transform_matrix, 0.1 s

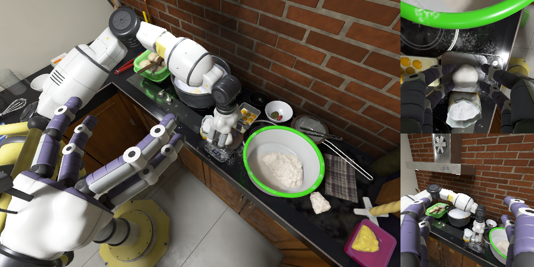R 495 53 584, 44 89 -7, 89 -44 10, 202, tips 29 -117 235, 29 116 235, -29 116 235, -29 -116 235. L 781 291 44, 3 -3 -100, -71 -71 0, 75, tips 30 51 234, 29 -50 234, -29 -50 234, -29 51 234. Camera 647 -190 892, 1 53 -85, 99 -12 -7
right matrix: -0.056 0.894 0.445 0.495 0.106 -0.437 0.893 0.053 0.993 0.098 -0.071 0.584; gripper: 0.202; thumb: 0.029 -0.117 0.235; index: 0.029 0.116 0.235; middle: -0.029 0.116 0.235; ring: -0.029 -0.116 0.235
left matrix: 0.706 -0.707 0.033 0.781 -0.707 -0.707 -0.030 0.291 0.044 -0.003 -0.999 0.044; gripper: 0.075; thumb: 0.030 0.051 0.234; index: 0.029 -0.050 0.234; middle: -0.029 -0.050 0.234; ring: -0.029 0.051 0.234

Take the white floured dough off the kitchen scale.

right matrix: -0.057 0.894 0.444 0.494 0.106 -0.437 0.893 0.053 0.993 0.098 -0.070 0.584
left matrix: 0.706 -0.707 0.034 0.781 -0.707 -0.707 -0.032 0.291 0.047 -0.001 -0.999 0.039; gripper: 0.076; index: 0.029 -0.051 0.234; middle: -0.029 -0.051 0.234
